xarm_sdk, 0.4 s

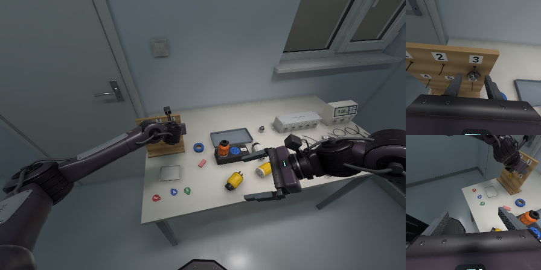R 363 -124 307, 11 79 -61, 99 -10 5, 110. L 689 159 194, 79 18 -59, 22 -98 0, 50. Camera 137 1 699, 71 2 -71, 2 -100 0
right.set_servo_cartesian([362.9, -123.9, 307.0, 175.4, -52.4, 87.8])
right.set_gripper_position(850)
left.set_servo_cartesian([689.1, 158.8, 194.0, -179.7, -53.9, 12.2])
left.set_gripper_position(384)

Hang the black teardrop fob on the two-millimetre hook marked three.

right.set_servo_cartesian([362.9, -124.0, 307.0, 175.3, -52.3, 87.9])
left.set_servo_cartesian([652.4, 155.9, 220.4, -179.8, -53.9, 12.3])
